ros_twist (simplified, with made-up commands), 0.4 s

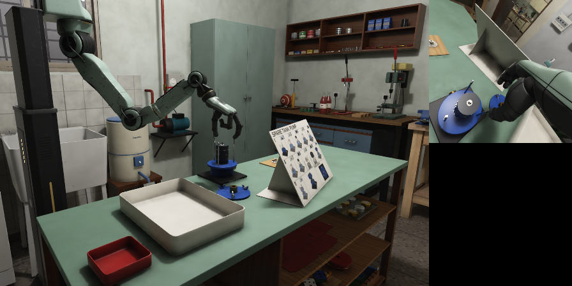R 495 -529 221, 0 -1 -100, 45 -89 1, 70, tips 19 12 148, 31 100 150, 8 101 150, -13 49 80. Base. Camera -359 -1410 457, 65 73 -22, 75 -67 0

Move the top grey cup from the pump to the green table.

twist: {linear: {x: 0.067, y: 0.116, z: 0.003}, angular: {x: 0.02, y: -0.01, z: -0.08}}
gripper: {position: 0.070}
thumb: {thumb_x: 0.000, thumb_y: 0.000, thumb_z: 0.000}
index: {index_x: 0.000, index_y: 0.000, index_z: 0.000}
middle: {middle_x: 0.000, middle_y: 0.000, middle_z: 0.000}
ring: {ring_x: 0.000, ring_y: 0.000, ring_z: 0.000}
cmd_vel: {linear: {x: 0.000, y: 0.000}, angular: {z: 0.000}}
